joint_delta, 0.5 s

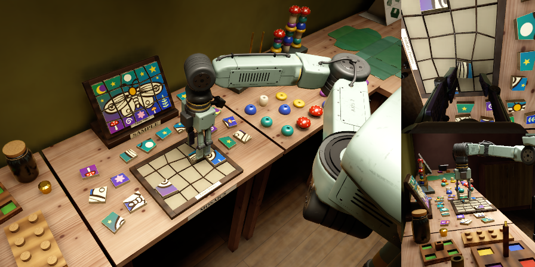R joints 65 94 -84 122 97 -93 -26, 632 -29 739, 0 0 -100, 99 -12 0, 47. Torso joints 516. Base. Camera 151 433 1418, 52 -51 -69, -68 -73 3

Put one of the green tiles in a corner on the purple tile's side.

R536490494310475484169500 T501 B500500500
